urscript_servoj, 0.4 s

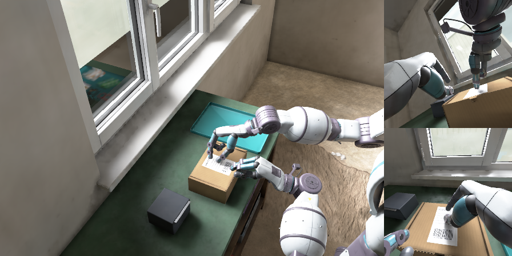R joints 33 30 -30 116 26 -54 53, 658 -42 862, 13 57 -81, 99 -4 13, 1, tips 19 43 152, 24 76 155, 9 54 92. L joints 34 23 -72 115 -81 -94 89, 542 10 897, 86 26 -44, -38 -23 -89, 4, tips 21 -41 153, 24 -75 155, 9 -54 93. Torso joints 501. Camera 230 791 1886, 40 -62 -68, -85 -52 -2
servoj([0.5690, 0.5283, -0.5177, 2.0213, 0.4538, -0.9412, 0.9274]) # right
rq_move(252) # right
set_thumb([0.019, 0.043, 0.152]) # right
set_index([0.024, 0.076, 0.155]) # right
set_middle([0.009, 0.054, 0.092]) # right
servoj([0.5908, 0.4054, -1.2498, 2.0043, -1.4143, -1.6344, 1.5493]) # left
rq_move(247) # left
set_thumb([0.021, -0.041, 0.153]) # left
set_index([0.024, -0.075, 0.155]) # left
set_middle([0.009, -0.054, 0.093]) # left
set_torso([0.501])

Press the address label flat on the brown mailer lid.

servoj([0.5442, 0.5360, -0.5142, 2.0525, 0.4403, -0.9490, 0.9372]) # right
rq_move(228) # right
set_thumb([0.018, 0.032, 0.154]) # right
set_index([0.024, 0.075, 0.155]) # right
servoj([0.5737, 0.5354, -1.2184, 2.1397, -1.3847, -1.6314, 1.5391]) # left
set_torso([0.500])
